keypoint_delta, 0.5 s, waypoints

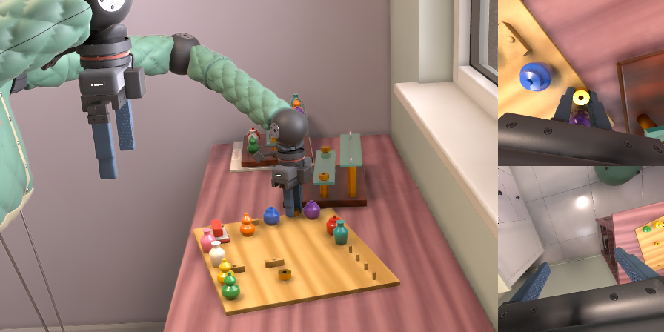R -194 283 944, 0 100 0, 4 0 100, 110. L 62 677 1692, 0 100 0, 59 0 81, 25. Base. Camera 1463, -2 31 95, 100 7 0

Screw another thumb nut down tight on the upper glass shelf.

R500500500 L500484500495500493505500506 B500500500
